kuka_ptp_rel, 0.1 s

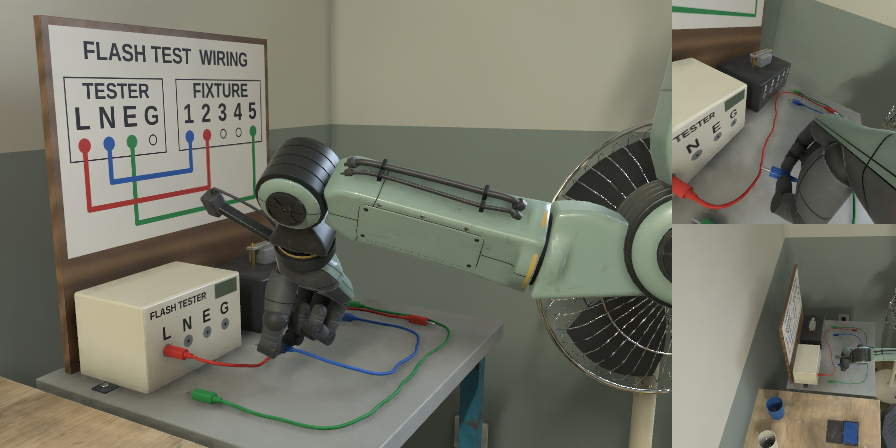R joints -57 1 102 -33 -94 104, 418 311 920, 13 28 -95, 70 -71 -11, 0, tips 22 43 128, 24 67 131, 8 54 76, -13 52 68. Torso joints 797. Base. Camera -323 498 1234, 93 -32 -20, -33 -94 0

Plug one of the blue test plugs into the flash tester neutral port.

PTP_REL {A1 0.77, A2 2.70, A3 -2.38, A4 2.61, A5 -0.80, A6 2.33}
